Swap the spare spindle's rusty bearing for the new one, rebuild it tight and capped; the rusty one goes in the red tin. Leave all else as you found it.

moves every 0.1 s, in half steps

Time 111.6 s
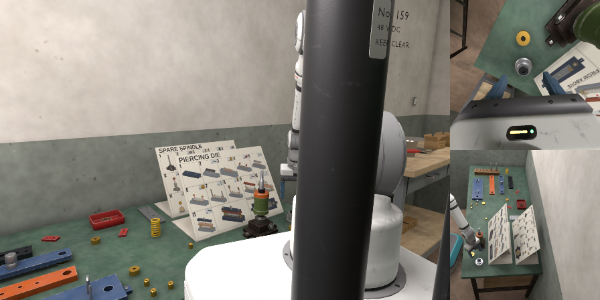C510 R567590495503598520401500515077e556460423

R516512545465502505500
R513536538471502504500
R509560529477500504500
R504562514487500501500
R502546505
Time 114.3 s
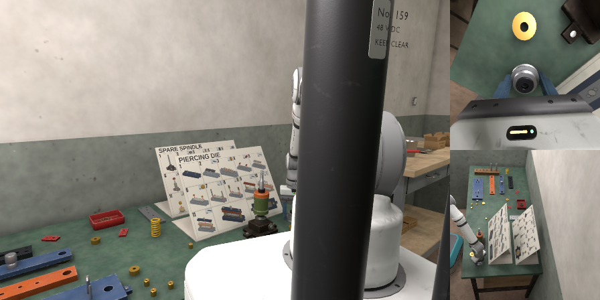C510 R569615502500600500401500516057e559491437

R500498500500500500490
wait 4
R501480497
R499458498
R499432498
R497418497
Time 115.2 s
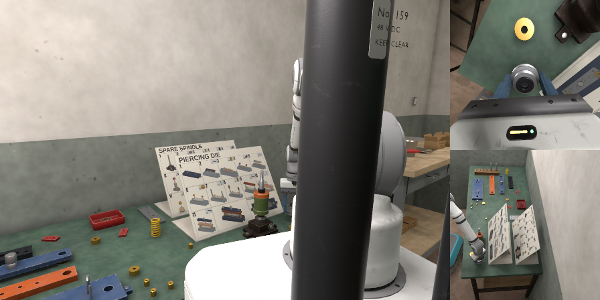C510 R569606502500600500401500516057e559485436

R491402495500498500500
R484390490
R478384486498496501500
R477386482498496501500
R475388483498496501500
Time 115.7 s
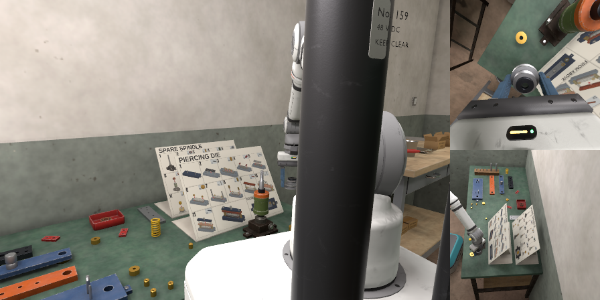C510 R565578499500600500401500513057e555465427

R474388481500496500500
R464394474500494500500
R449406464500490500500
R429436451498486501500
R415466442498484501500
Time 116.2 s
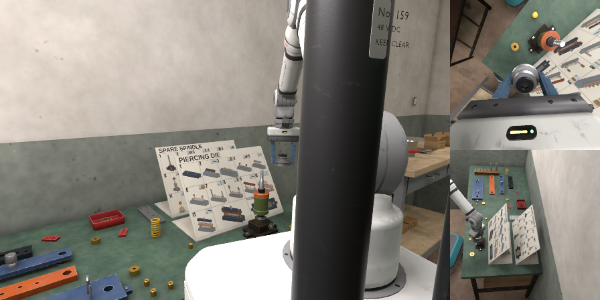C510 R551556489500600500400500505057e549448413

R408488438500482500500
R412496441500482500500
R432500452500486500500
R455500468498490501500
R478500486
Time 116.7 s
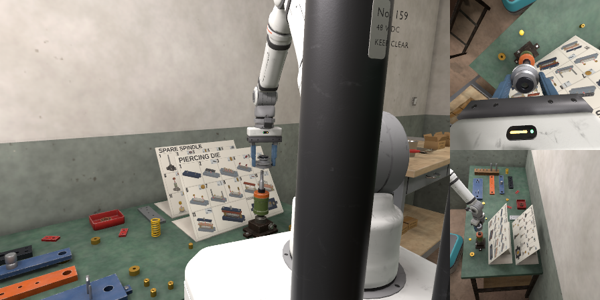C510 R534555478500600500400500492057e540440405

hold
hold
R500498500
R500500500
R500516500
R500534500
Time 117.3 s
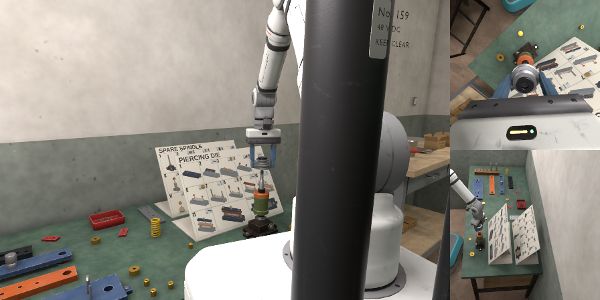C510 R534558477500600500400500492057e539440405

R498548501
R498550501
R500542500
R502530499
R502530499
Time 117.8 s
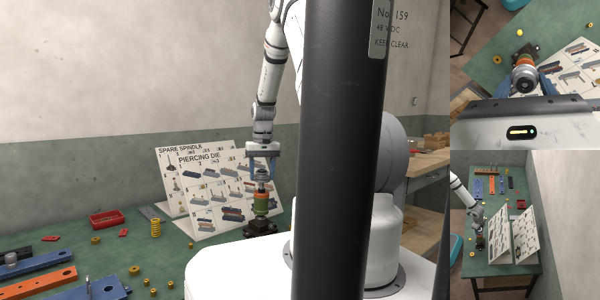C510 R533568478500600500400500492057e539445411

R499534498
R500534500
R500524500
R500512500
hold
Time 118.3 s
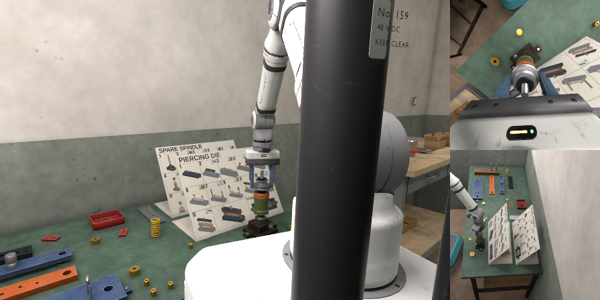C510 R533575478500600500400500492057e538449414

hold
R500500500500500500514
hold
hold
hold
R499496498
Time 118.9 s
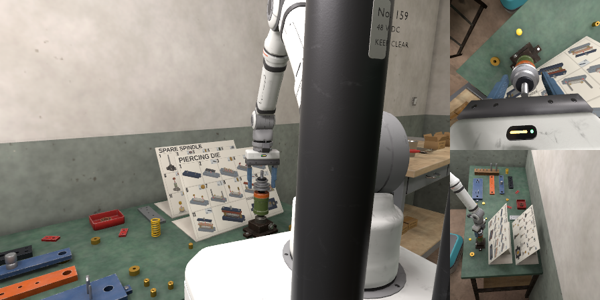C510 R533575478500600500400500492071e538449415

R499474498
R500446500
R502416499
R506402499500500500483
R531416501500506500500
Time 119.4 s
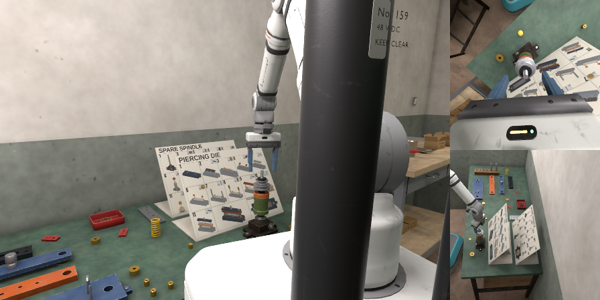C510 R534557478500600500400500493068e539442407

R563444504500514500500
R592472509500520500500
R605494509500522500500
R604520506500522500500
R593544506500518500500
